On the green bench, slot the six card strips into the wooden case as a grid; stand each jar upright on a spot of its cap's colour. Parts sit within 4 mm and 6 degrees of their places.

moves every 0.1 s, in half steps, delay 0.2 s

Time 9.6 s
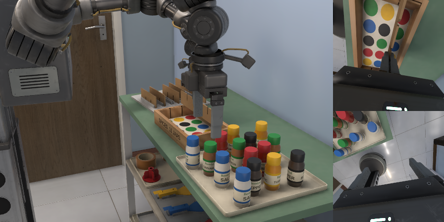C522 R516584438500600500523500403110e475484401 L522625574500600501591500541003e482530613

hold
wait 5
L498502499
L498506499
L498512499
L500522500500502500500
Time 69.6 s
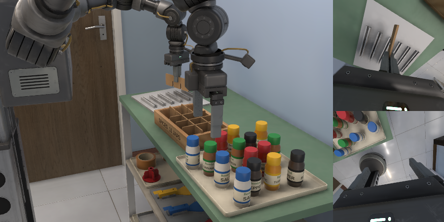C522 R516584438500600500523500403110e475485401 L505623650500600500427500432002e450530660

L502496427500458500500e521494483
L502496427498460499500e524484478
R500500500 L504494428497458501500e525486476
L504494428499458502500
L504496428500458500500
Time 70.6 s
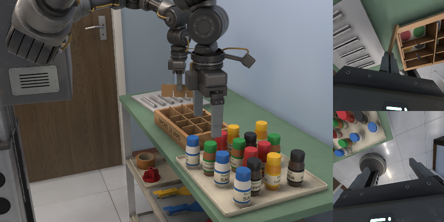C522 R516584438500600500523500403110e475484401 L507621615500600500489500401002e463528647

L504494431500460500500e531486456
L502498435497462501500
L500502445497468501500
L501506458500474500500
L502506471500482500500
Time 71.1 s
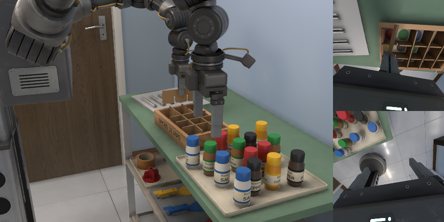C522 R516584438500600500523500403110e475484401 L508620595500600500527500404002e471526637

L501508484500490500500
L500506493500496500500
L499506497
hold
hold
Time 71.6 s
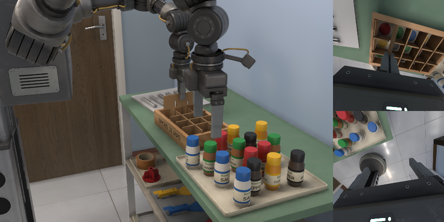C522 R516584438500600500523500403110e475484401 L508622588500600500541500409002e474529633

hold
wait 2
L502506501
L502512501
L499522502
L499530502
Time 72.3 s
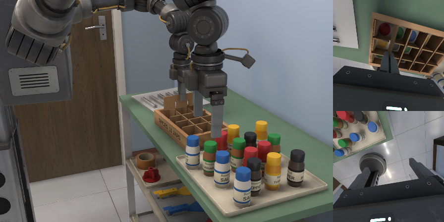C522 R516584438500600500523500403110e475484401 L508623588500600500540500409002e474529632

L500538500
L500540500
L500540500
L500538500
L502532501
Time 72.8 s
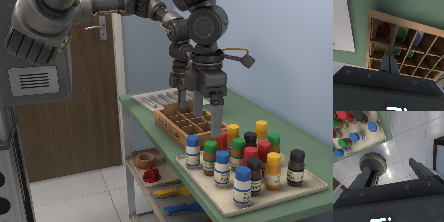C522 R516584438500600500523500403110e475484401 L508631588500600500541500409002e475535632

L500526500
L500518500
L500514500
L500512500
L500514500500500500500
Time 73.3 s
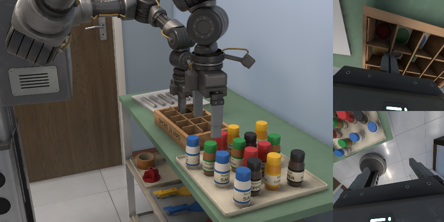C522 R516584438500600500523500403110e475484401 L508638589500600500541500409002e475540631

hold
hold
hold
hold
L499510502
L499504502500500500514
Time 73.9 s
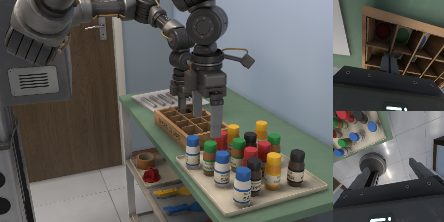C522 R516584438500600500523500403110e475484401 L508638588500600500541500409002e475540631

hold
hold
hold
hold
hold
L500498500
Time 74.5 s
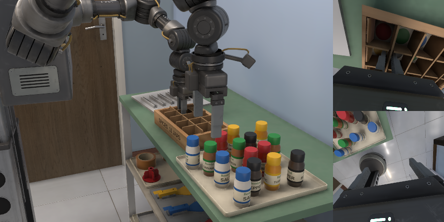C522 R516584438500600500523500403110e475484401 L508639589500600500541500409016e475541631

hold
hold
L500496500
L500490500
L500476500
L500458500
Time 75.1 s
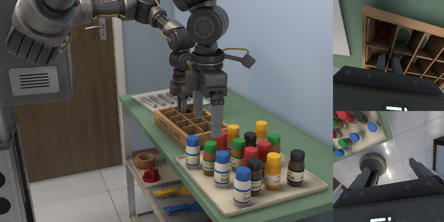C522 R516584438500600500523500403110e475484401 L508638589500600500541500409016e475540631

L500434500e496452507
L498414499e493434507
L500396500e490416505
L500388500e487404498
L500384500e483400494
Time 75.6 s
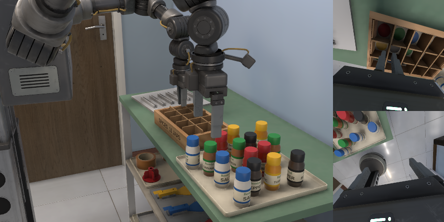C522 R516584438500600500523500403110e475484401 L508625588500600500541500409016e474531632

L498390499e478400490
L500404500e478416490
L500420500e481438492
L500446500e484458495
L500466500e489470495
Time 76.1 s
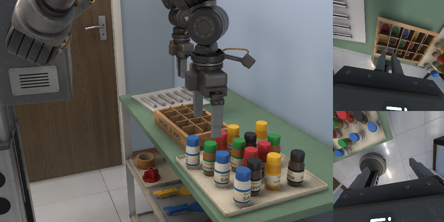C522 R516584438500600500523500403110e475484401 L508597588501600500541500409016e469507631

L499484502e493482496
hold
hold
hold
B496500504
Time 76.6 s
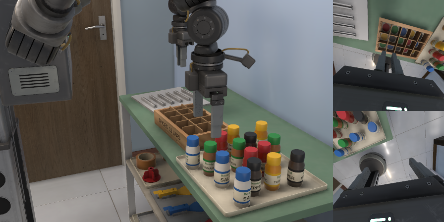C522 R516584438500600500523500403110e475484401 L508589588500600500541500409016e467500630

B484500516
B468499533
R492496502 B453498550
R488492504 L485492505 B445497558
B445497556
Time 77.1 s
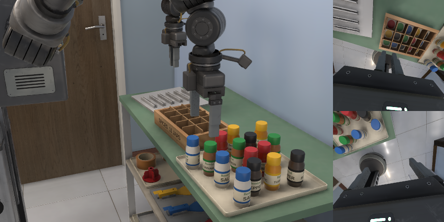C522 R514585443499600500528501404110e473484402 L497590593499600500546501411016e457500631

B451497550
B464498537
R509506497 B481499519
L510504499 B495499507
R507504500 L510506499 B501499511
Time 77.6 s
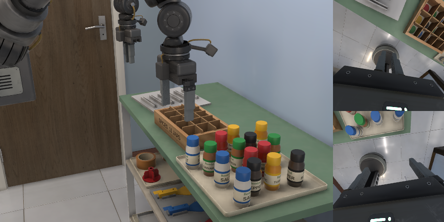C522 R500583458500600500544500410110e470484413 L457588603501600500560500420016e410500634

B501499524
L498500503 B500499538
R494496506 B500499549
B500499558
B500500567
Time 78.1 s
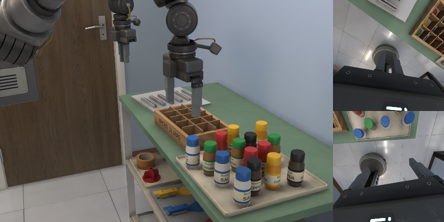C522 R504584469500600500551500414110e475484419 L451589610500600500566500425016e401500636

L501502503 B500500573
L499500502500498500500 B500500578
R497498501 B500500581
B500500583
B500500581
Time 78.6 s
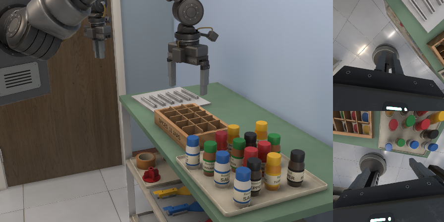C522 R509584502500600500569500428110e492484450 L425589628500600500582500442016e368500643

B500500578
B500500574
B500500567
L499500497 B500500560
B500500550
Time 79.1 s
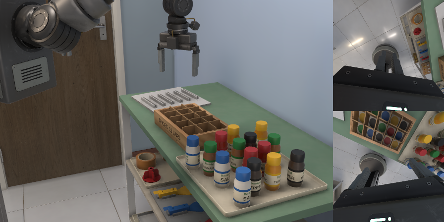C522 R503584548500600500588500452110e503484490 L385589643500600500595500470016e330500640

L501500498 B500500540
R502500497 L503498499 B500500527
B501500515
R503500495 L506498499500502500500
hold
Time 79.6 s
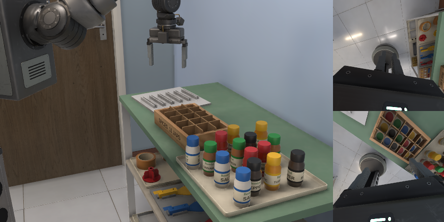C522 R495584569500600500594500466110e504484514 L364589645500600500599500485016e308500633

hold
L498500499
hold
hold
hold
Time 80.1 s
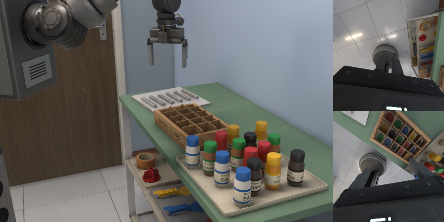C522 R495584569500600500594500466110e504484515 L365589645500600500599500484016e307500633

hold
R500504500 L500504500
R500514500e500516500 L500514500e500516500
R498530499e500532500 L500530500e500532500
R500546500e500544500 L500546500e500546500
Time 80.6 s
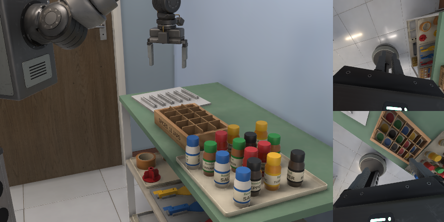C522 R495584569500600500594500466110e504484515 L365589645500600500599500484016e307500633

R500556500e502550504 L500556500e501552503
R500556500e502550504 L500556500e501552503
R500546500e502546501 L500546500e500546500
R500540500e500544500 L498542499e500542500
R498540499e501542498 L498542499e500542500
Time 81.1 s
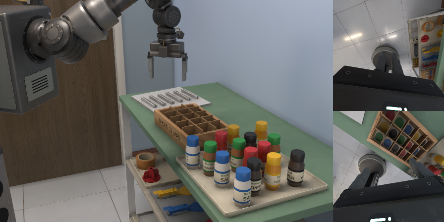C522 R495596569500600500594500466110e504495515 L365601645500600500599500484016e307511633

R500540500e498540499 L498540499e500540500
R500540500e498540499 L500538500e498540499
R500534500e498538496 L500534500e499536497
R500520500e496528495 L500520500e499524497
R500504500
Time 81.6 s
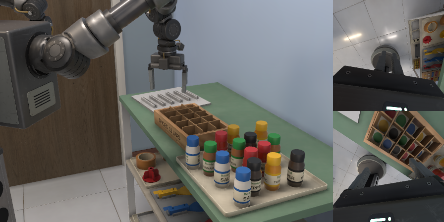C522 R495607569500600500594500466110e504506515 L364612645500600500599500484016e307522633

hold
hold
hold
R500502500500500500460
R502502497500500500460
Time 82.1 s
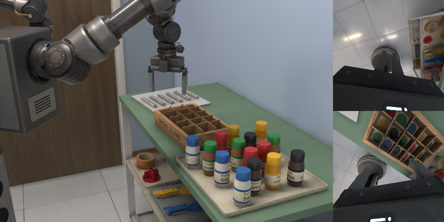C522 R495608569500600500594500466110e504509514 L364614645500600500599500484016e307525633

R505502492500500500460
R513502480500500500460
R522502466500500500467
R537506447
R550508430
